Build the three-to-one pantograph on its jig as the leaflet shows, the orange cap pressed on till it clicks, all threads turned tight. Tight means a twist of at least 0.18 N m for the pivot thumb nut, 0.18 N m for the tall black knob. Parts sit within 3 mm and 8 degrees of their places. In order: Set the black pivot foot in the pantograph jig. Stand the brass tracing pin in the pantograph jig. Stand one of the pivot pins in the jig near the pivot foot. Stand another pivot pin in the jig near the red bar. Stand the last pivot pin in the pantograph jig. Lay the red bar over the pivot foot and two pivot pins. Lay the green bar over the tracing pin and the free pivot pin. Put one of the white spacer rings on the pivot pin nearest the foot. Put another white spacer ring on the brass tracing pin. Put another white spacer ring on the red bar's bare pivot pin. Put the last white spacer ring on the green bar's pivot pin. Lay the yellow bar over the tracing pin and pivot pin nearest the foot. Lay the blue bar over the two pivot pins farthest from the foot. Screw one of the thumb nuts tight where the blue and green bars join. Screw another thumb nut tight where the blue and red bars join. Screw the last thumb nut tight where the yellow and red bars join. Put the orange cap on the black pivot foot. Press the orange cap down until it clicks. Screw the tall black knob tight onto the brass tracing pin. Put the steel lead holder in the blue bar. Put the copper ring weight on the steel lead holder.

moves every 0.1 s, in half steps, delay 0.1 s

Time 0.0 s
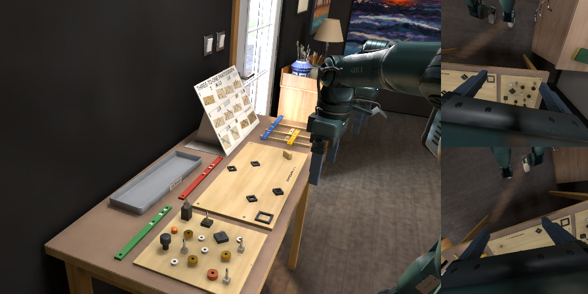C525 R604595500500600500448500414110e650552558 L555593422500600499448499415110e567520350

hold
B503498501
B512494504
B523488509
B535483513
B545478516
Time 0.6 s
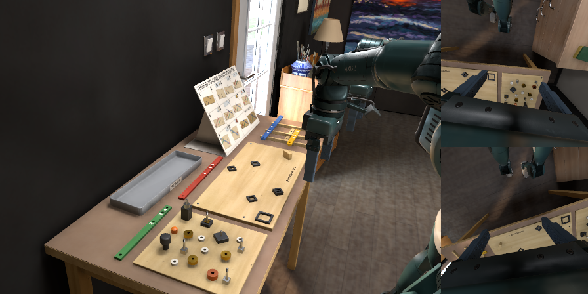C525 R597595507500600500450500413110e642552566 L550593427500600499450500413110e564520356

B552474519
B556472521
B558472522
B558472521
B554473520
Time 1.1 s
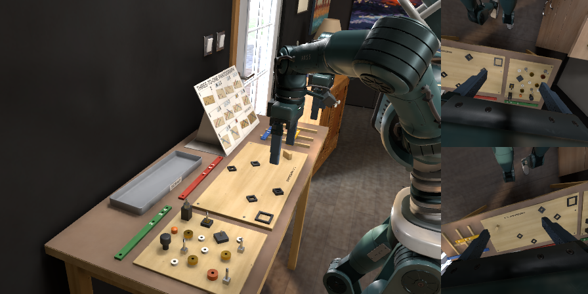C525 R574595529500600500457500410110e613552592 L533593446500600499457500410110e552520377

B548476518
B540481515
B530486511
B518491507
hold
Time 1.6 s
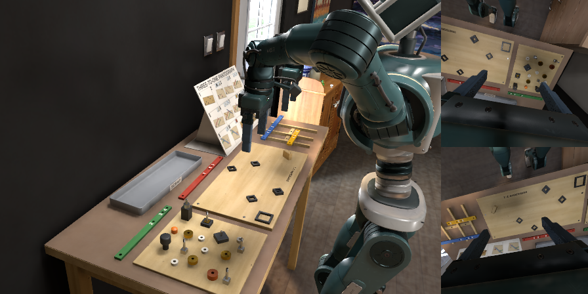C525 R557595543501600500461500408110e596552606 L520594458501600499461499408110e544520389

hold
hold
hold
hold
hold
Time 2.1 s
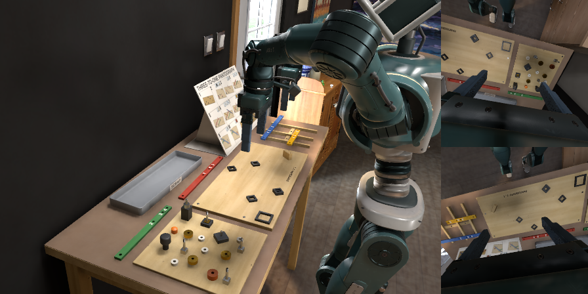C525 R557595543500600500461500408110e594552607 L520593458500600499461499408110e543520390

hold
hold
L499500498
L497500495
L491500489501498502500
L484498479500496504500e513502487
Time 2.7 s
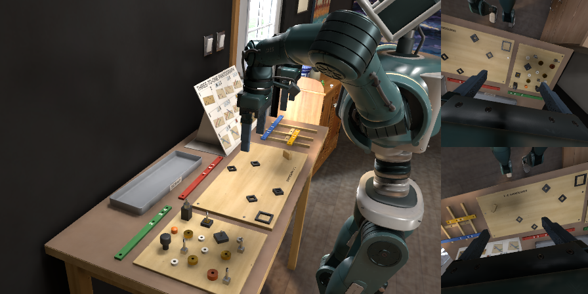C525 R557595543500600500461500408110e594552607 L520593457500600499461500408110e543521388

L481498470500496504500e519502481
L477498463500496504500e522508475
L474500455500496504500e525514468
L473502449501496506500e528518466
L473504446501496506500e530522462
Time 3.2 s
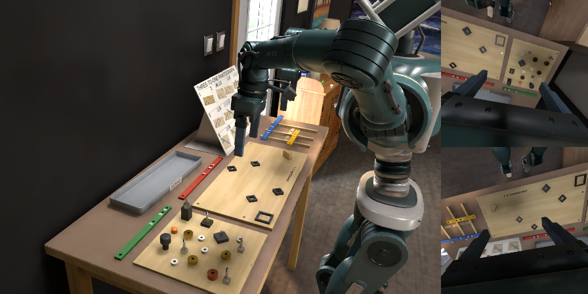C525 R557595543500600500461500408110e594552607 L514593448496600500465499406110e550524381

L476508442503496505500e530530462
L476514439e531536459
L480522442504500502500e528542461
L482528445506502501500e526548462
L486534452504504500500e521552466
